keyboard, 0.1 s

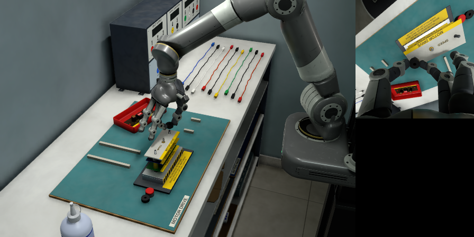R -39 818 1211, 0 100 0, -82 0 -58, 21, tips 0 -24 175, 30 95 175, 0 21 178, -30 99 175. Base. Camera 992, -1 55 83, 100 1 0

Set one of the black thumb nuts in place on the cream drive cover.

> f4 x15
